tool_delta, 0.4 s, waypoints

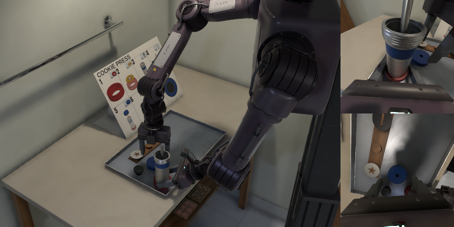R -59 1020 1185, 0 100 0, 97 0 -26, 82. L -27 1056 1090, -82 51 26, 30 -1 95, 62. Base. Camera 1082, 0 58 82, 100 0 0

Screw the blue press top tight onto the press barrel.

R499501545500500500500 L500500500500500500490 B500500500
